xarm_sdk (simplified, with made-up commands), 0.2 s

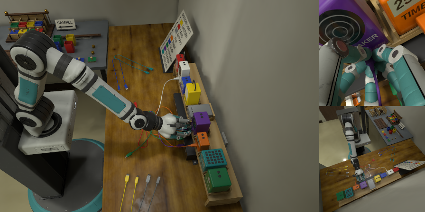R 704 -120 102, 87 1 -50, -50 -2 -87, 4, tips 0 -15 142, 10 -2 145, 5 6 145, -6 6 145, -12 -2 146. Base. Camera 507 -608 906, 9 62 -78, 99 -13 1
arm.set_servo_cartesian([703.6, -120.3, 101.6, -119.8, -0.6, -88.9])
arm.set_gripper_position(24)
arm.move_thumb(0.0, -14.7, 142.4)
arm.move_index(10.4, -1.9, 145.4)
arm.move_middle(5.2, 5.8, 144.9)
arm.move_ring(-5.5, 5.9, 145.0)
arm.move_little(-11.6, -1.6, 145.9)
base.move(0.0, 0.0, 0.0)

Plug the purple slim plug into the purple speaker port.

arm.set_servo_cartesian([702.5, -119.8, 100.5, -119.9, -0.6, -89.0])
arm.set_gripper_position(55)
arm.move_thumb(0.0, -2.9, 135.4)
arm.move_index(-17.1, 5.1, 125.0)
arm.move_middle(-10.6, -15.2, 124.5)
arm.move_ring(10.7, -14.5, 125.4)
arm.move_little(16.8, 5.6, 124.5)
